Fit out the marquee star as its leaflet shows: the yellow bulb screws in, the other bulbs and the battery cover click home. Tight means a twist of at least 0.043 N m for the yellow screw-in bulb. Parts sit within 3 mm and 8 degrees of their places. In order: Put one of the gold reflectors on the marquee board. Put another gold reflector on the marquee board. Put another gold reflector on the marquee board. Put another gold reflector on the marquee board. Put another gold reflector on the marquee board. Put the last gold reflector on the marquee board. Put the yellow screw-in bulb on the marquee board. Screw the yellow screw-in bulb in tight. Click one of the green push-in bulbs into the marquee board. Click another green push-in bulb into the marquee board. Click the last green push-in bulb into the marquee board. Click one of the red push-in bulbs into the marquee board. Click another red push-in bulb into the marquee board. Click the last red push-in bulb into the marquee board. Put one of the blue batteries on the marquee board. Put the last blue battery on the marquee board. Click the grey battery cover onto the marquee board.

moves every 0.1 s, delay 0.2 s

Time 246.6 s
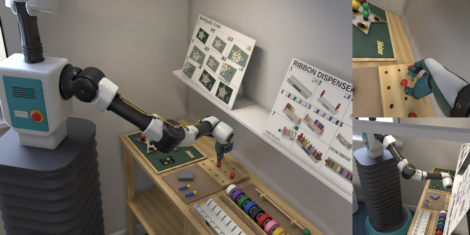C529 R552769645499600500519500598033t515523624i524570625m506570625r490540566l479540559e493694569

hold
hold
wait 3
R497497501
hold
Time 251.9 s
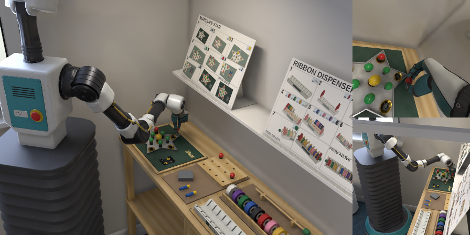C529 R501765703500600500519500598016t515531624i523562625m506562625r490543557l478542552e458714610

R498506501
R499502500
R499501499
R499500499
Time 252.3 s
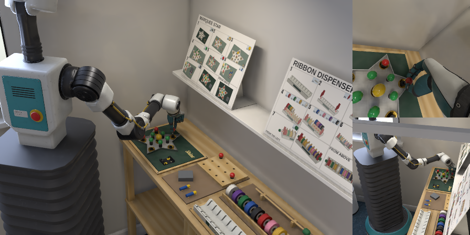C529 R497768707500600500519500598016t515531624i523562625m506562625r490543557l478542552e455714614

hold
hold
hold
hold
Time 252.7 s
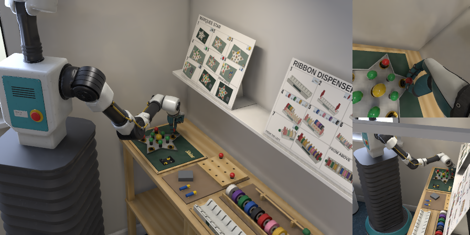C529 R497769707500600500519500598016t515531624i523562625m506562625r490543557l478542552e455714614

hold
R500498499
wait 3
R498500499500501499500
R498503499
R498505499
R499505499
R499504500
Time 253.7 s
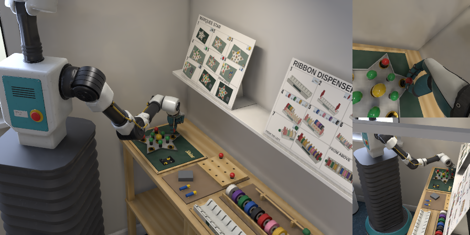C529 R497770707500600500520500598016t515531624i523562625m506562625r490543557l478542552e454714614

R499504499
hold
hold
Rt500507498i500497499m499496499
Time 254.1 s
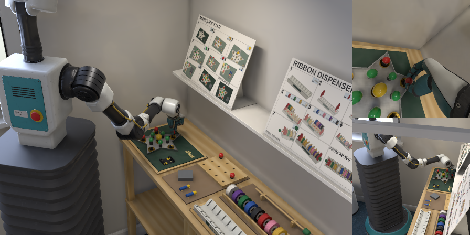C529 R498773707500600500520500598016t515531624i523562625m506562625r490543557l478542552e454714614

hold
hold
R499500499t500511497i499495499m500493498r500499501l500499501
R499503500t501518494i499492497m500490496r500500501
